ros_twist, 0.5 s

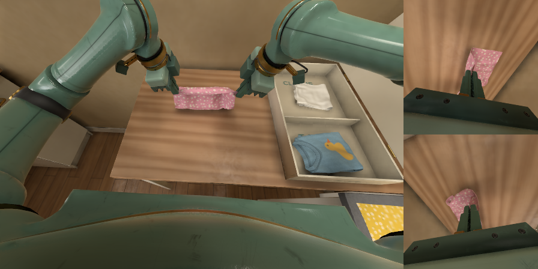R 488 -102 132, 19 25 -95, -98 3 -19, 3. L 488 109 134, 19 -17 -97, 98 3 19, 3. Base. Head 3 64. Camera 168 4 460, 44 3 -90, 6 -100 0

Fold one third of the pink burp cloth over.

right_twist: {linear: {x: -0.074, y: 0.000, z: -0.066}, angular: {x: 0.00, y: 0.12, z: 0.01}}
right_gripper: {position: 0.000}
left_twist: {linear: {x: -0.075, y: -0.001, z: -0.068}, angular: {x: 0.00, y: 0.12, z: -0.01}}
left_gripper: {position: 0.005}
cmd_vel: {linear: {x: 0.000, y: 0.000}, angular: {z: 0.000}}
head: {pan: 0.00, tilt: 0.00}
